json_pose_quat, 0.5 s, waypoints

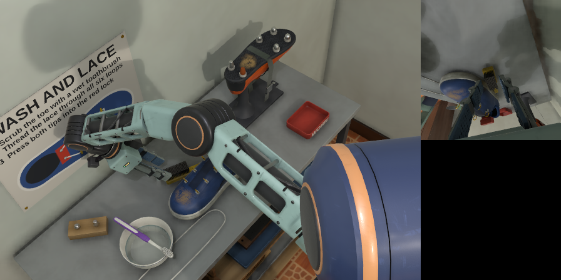R 622 23 69, -16 -51 -84, 96 -28 0, 44. Base. Camera -73 336 1132, 50 -35 -79, -65 -76 -7
{"arm": {"position": [0.622, 0.023, 0.069], "rotation": [0.166, 0.769, 0.575, -0.226], "gripper": 0.044}, "base": [0.000, 0.000, 0.000]}

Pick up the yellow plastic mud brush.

{"arm": {"position": [0.616, 0.006, 0.027], "rotation": [0.189, 0.761, 0.566, -0.254]}}
